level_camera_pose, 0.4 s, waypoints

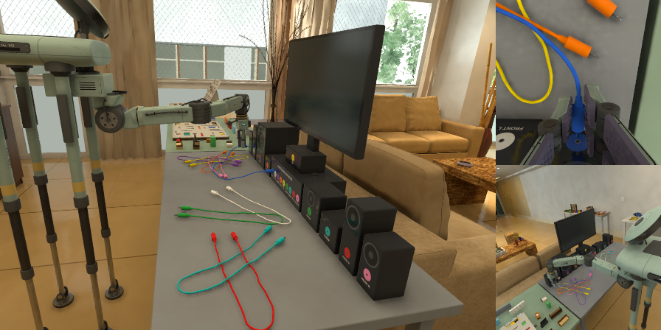R -15 430 1657, 5 100 2, -24 0 97, 12. Base. Camera 487, 1 32 95, 100 -4 0
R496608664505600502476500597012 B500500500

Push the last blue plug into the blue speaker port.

R501607665506600502476500597000
